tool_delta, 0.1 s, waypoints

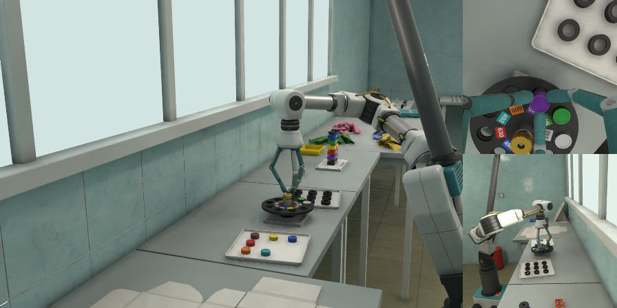R 183 463 1570, 0 100 0, 94 0 -34, 19, tips 0 -16 198, 13 8 199, -15 9 199. Base. Camera 1361, 0 21 98, 100 2 0

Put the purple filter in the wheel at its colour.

R500500508500500500486t500513495i480488491m522489491 B500500500
